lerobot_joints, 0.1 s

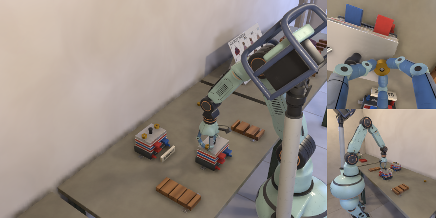R joints 1 17 125 0 33 -79, 388 -8 118, 1 0 -100, 21 98 0, 21, tips 0 -18 146, 18 8 146, -14 12 145. Torso joints 308. Base. Camera -297 1160 1269, 52 -64 -57, -78 -62 -2
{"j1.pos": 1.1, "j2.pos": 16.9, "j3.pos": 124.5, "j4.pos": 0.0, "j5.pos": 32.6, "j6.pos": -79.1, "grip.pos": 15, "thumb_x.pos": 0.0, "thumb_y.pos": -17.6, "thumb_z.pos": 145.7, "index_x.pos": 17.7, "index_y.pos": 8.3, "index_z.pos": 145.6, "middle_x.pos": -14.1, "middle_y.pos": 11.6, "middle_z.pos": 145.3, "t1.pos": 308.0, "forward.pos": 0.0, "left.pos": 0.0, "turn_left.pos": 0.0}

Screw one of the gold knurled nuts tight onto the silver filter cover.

{"j1.pos": 1.2, "j2.pos": 16.3, "j3.pos": 124.8, "j4.pos": 0.1, "j5.pos": 33.0, "j6.pos": -78.8, "grip.pos": 11, "thumb_x.pos": 0.0, "thumb_y.pos": -18.6, "thumb_z.pos": 145.7, "index_x.pos": 18.8, "index_y.pos": 8.3, "index_z.pos": 145.6, "middle_x.pos": -15.1, "middle_y.pos": 12.6, "middle_z.pos": 145.3, "t1.pos": 308.1, "forward.pos": -0.1, "left.pos": 0.0, "turn_left.pos": 0.0}
